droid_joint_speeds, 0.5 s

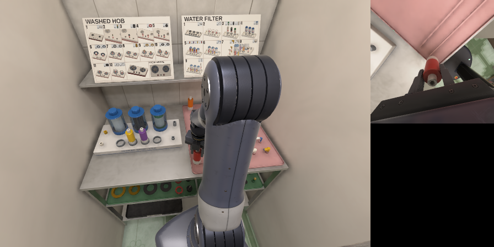R joints 20 22 113 0 46 27, 365 -112 133, 0 0 -100, -73 -68 1, 39. Torso joints 509. Base. Camera 14 118 738, 64 -30 -70, -43 -90 0

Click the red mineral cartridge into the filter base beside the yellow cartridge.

[-0.60, 0.14, -0.35, 0.04, 0.23, 0.58, 0.73, 0.000, 0.000, 0.000, 0.000]
